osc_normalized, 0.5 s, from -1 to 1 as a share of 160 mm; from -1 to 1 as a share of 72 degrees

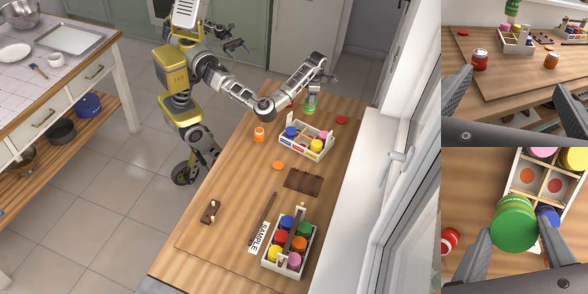R 376 -491 223, 0 0 -100, -63 -78 0, 50. L 335 7 204, 3 -98 -17, -100 -3 0, 90. Base. Camera -582 -1406 1328, 32 59 -74, 86 -51 -4

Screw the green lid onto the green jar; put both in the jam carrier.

[-0.155, 0.139, -0.300, 0.000, 0.000, 0.000, 0.28, 0.000, 0.000, 0.000, 0.000, 0.000, 0.000, -0.64, 0.000, 0.000, 0.000]
